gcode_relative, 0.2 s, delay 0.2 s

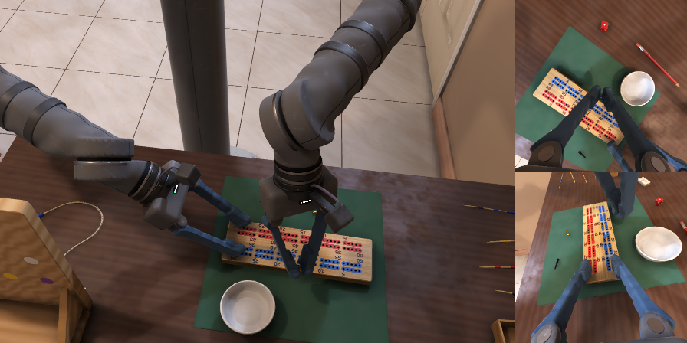R 613 -17 35, 29 72 -63, 93 -37 0, 39. L 708 61 69, 32 0 -95, 10 -99 3, 3. Camera 1011 -86 715, -60 15 -78, 22 97 2

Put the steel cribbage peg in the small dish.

T1 G91 G1 X0.0 Y0.0 Z0.0 A0.0 B0.0 C0.0 S39.6
T2 G91 G1 X7.0 Y-21.3 Z-1.4 A0.2 B-4.4 C-6.1 S0.0
